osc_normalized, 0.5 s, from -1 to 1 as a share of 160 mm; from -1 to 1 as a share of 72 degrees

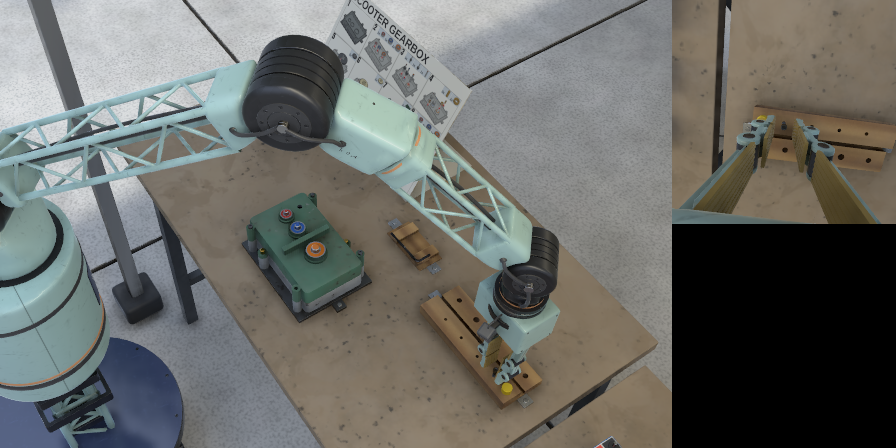R 692 -656 73, -1 1 -100, 0 100 1, 30. Camera 6 -1146 1547, 33 50 -80, 84 -55 0

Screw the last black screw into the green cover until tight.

[0.001, 0.002, -0.003, 0.000, 0.000, 0.000, 1.00]
